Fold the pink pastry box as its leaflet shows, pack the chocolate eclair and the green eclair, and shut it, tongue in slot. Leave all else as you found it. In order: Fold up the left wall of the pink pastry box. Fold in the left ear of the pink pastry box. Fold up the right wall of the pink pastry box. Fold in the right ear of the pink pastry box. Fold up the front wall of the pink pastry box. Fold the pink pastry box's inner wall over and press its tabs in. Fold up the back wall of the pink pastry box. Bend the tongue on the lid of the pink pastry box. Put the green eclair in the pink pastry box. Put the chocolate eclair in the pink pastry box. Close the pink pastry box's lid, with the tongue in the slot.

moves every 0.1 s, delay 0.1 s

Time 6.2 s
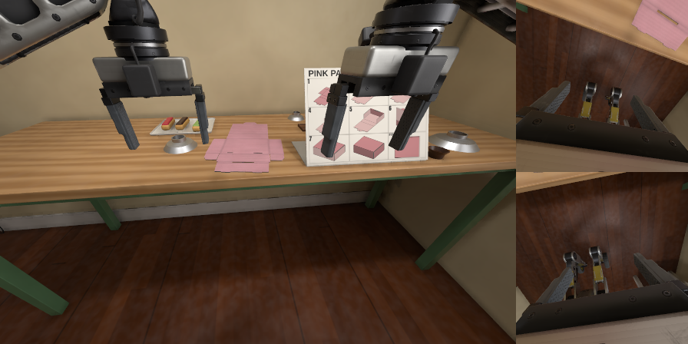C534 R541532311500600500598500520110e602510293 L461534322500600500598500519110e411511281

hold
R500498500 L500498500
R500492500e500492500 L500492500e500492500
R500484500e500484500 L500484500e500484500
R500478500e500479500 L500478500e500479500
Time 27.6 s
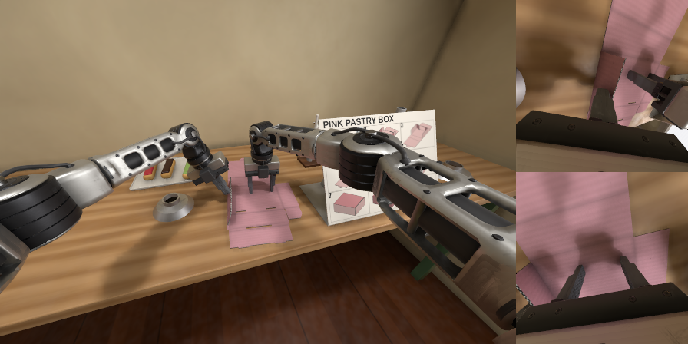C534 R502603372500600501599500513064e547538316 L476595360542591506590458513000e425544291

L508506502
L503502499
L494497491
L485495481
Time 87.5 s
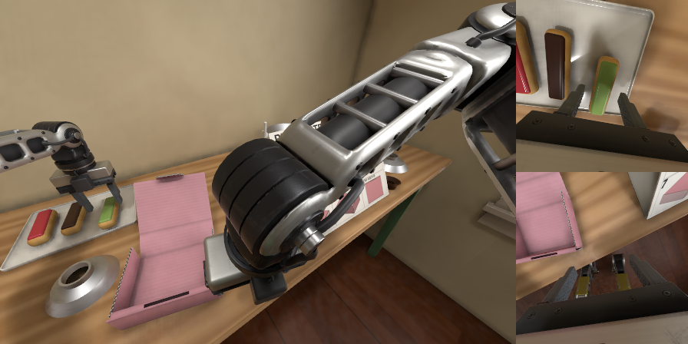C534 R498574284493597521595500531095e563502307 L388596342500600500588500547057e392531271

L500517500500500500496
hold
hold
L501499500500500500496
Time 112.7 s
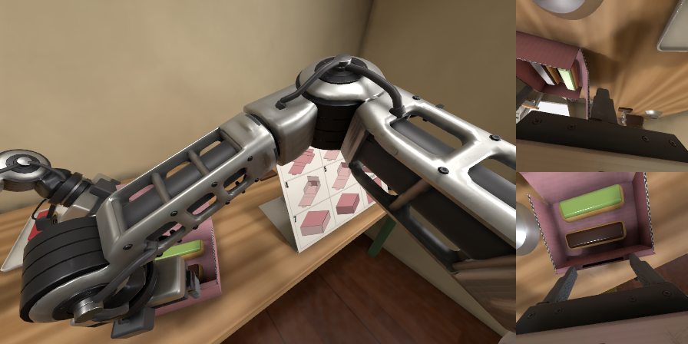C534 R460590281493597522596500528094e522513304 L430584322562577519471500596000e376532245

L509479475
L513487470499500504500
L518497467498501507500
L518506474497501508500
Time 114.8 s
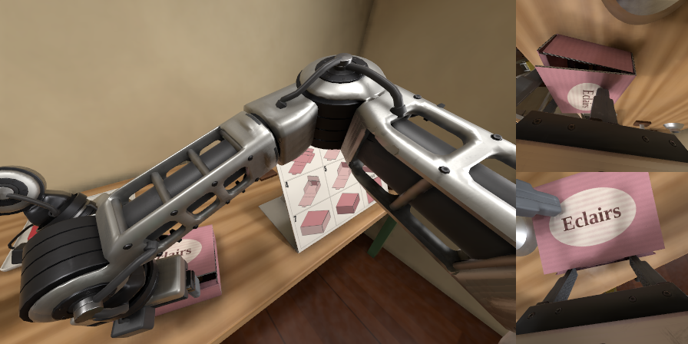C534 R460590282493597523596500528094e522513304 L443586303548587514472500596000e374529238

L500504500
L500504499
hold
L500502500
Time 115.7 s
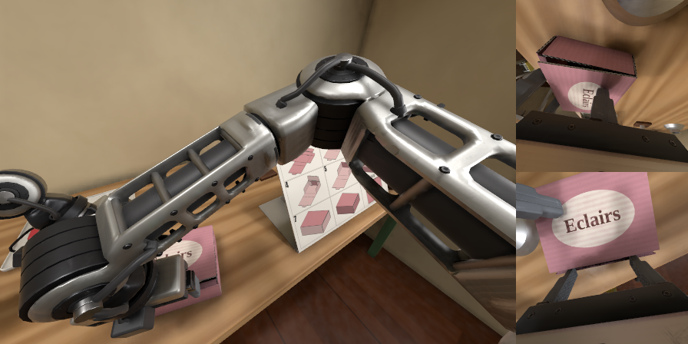C534 R460590281493597522596500528095e522513304 L443587303548586514472500596000e374529237

R530475491
R540478495 L500503500
R545484500 L500504500
R543489504 L500506500
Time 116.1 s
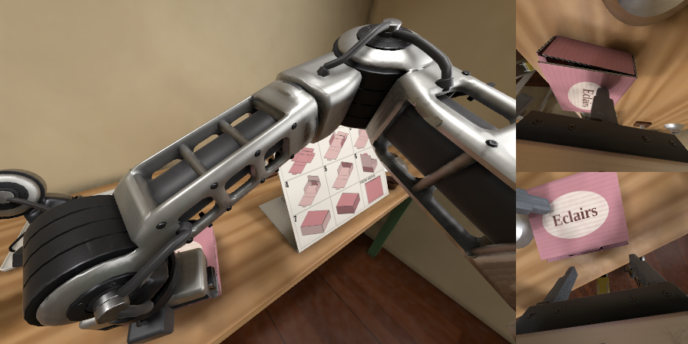C534 R472581279493597522596500529095e532506306 L443587303548586514472500596000e374529238

R536492505 L500507500
R520496503
L500507500
R500501501
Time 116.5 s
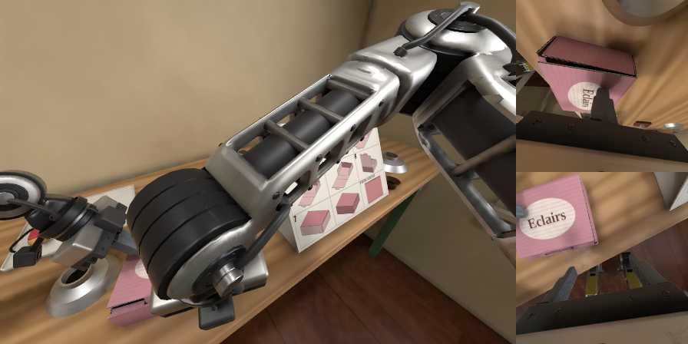C534 R486577280493597521596501529095e547503308 L443587303548586515472500596000e373529237

hold
hold
hold
L500509500
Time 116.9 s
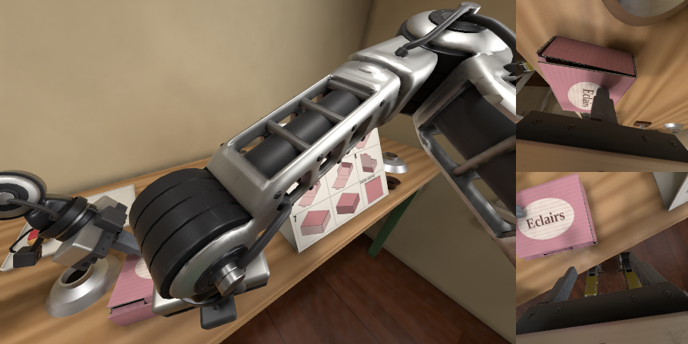C534 R487578280494597521596500529095e547503308 L443587303548586515472500596000e373529237

L500509500
L500509500
L500510499
L500511499
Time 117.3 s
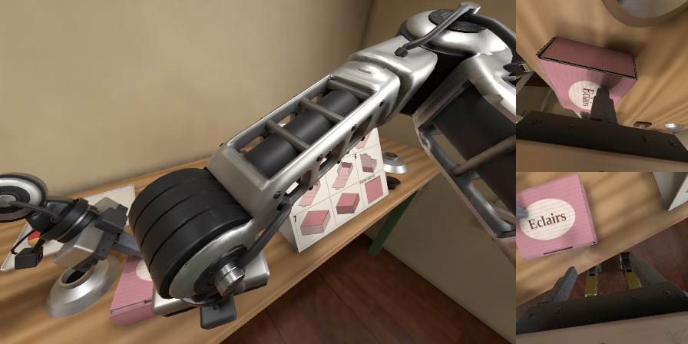C534 R487577280494597522596500529095e547503308 L443588303549586515472499596000e373530238

hold
hold
R509496503 L497494498499500501514
R519491504 L493477495499500501530
R525488504 L484464491
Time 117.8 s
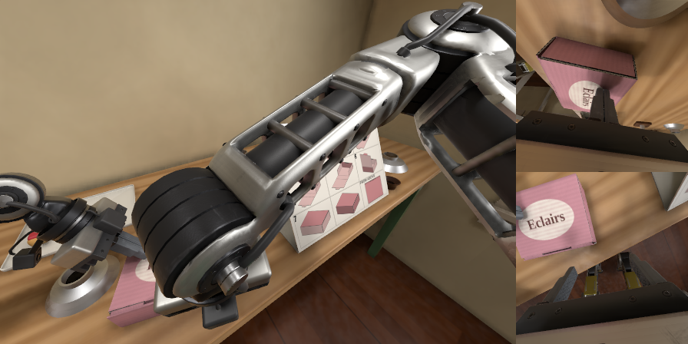C534 R488577281494597521596500529095e549503308 L442587302548586515471500596013e373530236

R528488504e534493496 L473463485500500500525
R526489505 L468466482
R523490505 L468470482499500500515
R519492504 L473475485
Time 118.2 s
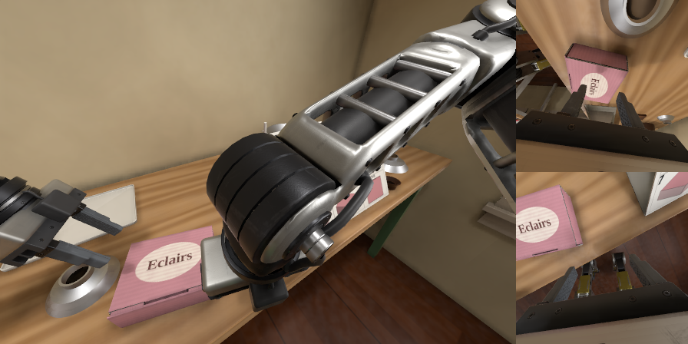C534 R500572283493597521596500529095e564501307 L432572296548586515471499596055e372529224

R515494503 L479481489
R509496502 L488490494
R503499500
hold
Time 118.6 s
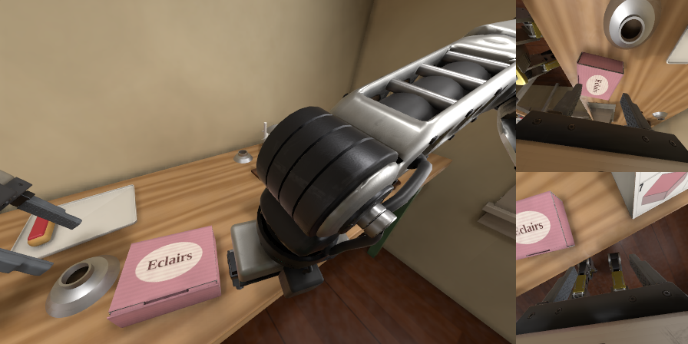C534 R506569284493597521596500529095e573501305 L423563291548586514471500596070e371531217

hold
hold
R500500500500499500500 L500500500
hold
hold
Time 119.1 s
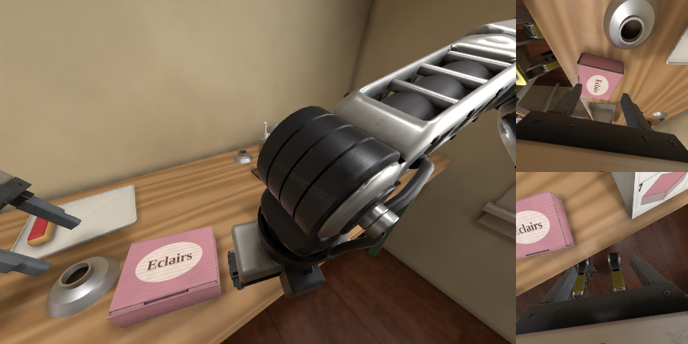C534 R506569284494597521596500529095e573501305 L423563291548587514471500596070e371531217

hold
hold
hold
hold
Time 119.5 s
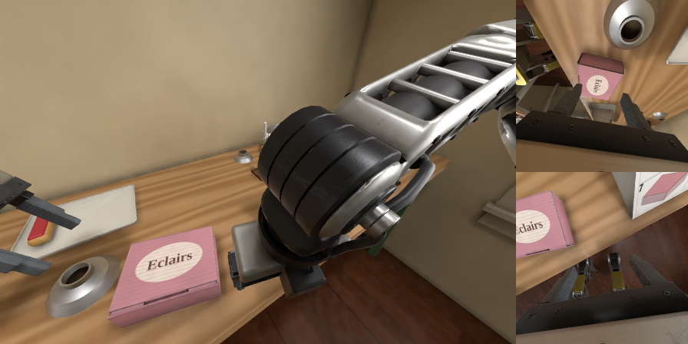C534 R506569284493597521596500529095e573501305 L423563291548587514471500596070e371531217

hold
hold
hold
hold
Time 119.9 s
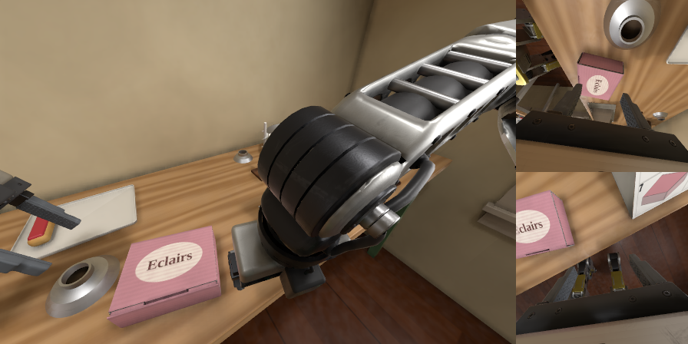C534 R506569284493597521596500529095e573501305 L423563291548587514471500596070e371531217

done
